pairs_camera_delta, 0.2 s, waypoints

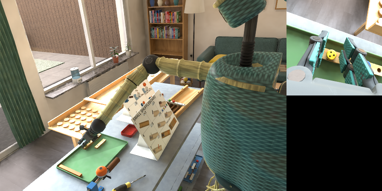R -392 307 1430, -55 56 63, 45 -44 78, 34. Base. Camera 928, -8 -89 -44

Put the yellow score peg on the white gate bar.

position x=+0 y=+1 z=+0 rotation rx=+0.2 ry=+0.2 rz=-0.4 grip=-34 | base forward=+0 left=+0 turn_left=+0.0
